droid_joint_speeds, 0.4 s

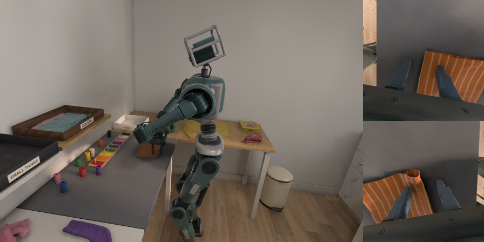R joints 52 55 -96 119 50 -70 -16, 302 -206 28, 2 1 -100, -100 1 -2, 48. L joints 57 12 -101 101 54 -80 4, 293 -20 28, 0 -1 -100, 100 -1 0, 47. Torso joints 455. Base. Camera 28 1192 732, 9 -93 -35, -99 -12 6

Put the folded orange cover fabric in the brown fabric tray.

[-0.05, -0.05, -0.02, -0.10, -0.05, 0.06, -0.01, 0.57, -0.05, -0.02, -0.03, -0.09, -0.04, 0.06, -0.03, 0.58, 0.000, 0.000, 0.000, 0.000]
